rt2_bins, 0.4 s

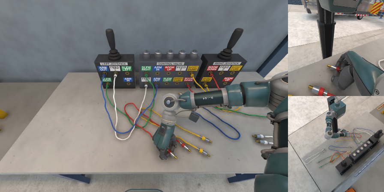R 276 -113 4, -34 -33 -88, -68 73 -1, 2, tips 18 34 106, 18 58 108, 7 44 65, -10 41 58, -21 40 52. Base. Head 0 47. Camera 133 -3 519, 68 0 -73, 0 -100 0

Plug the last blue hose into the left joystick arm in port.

0 154 154 128 128 127 128 255 128 128 128 128 128 128 128 129 127 128 129 127 128 128 128 128 128 128 128 128
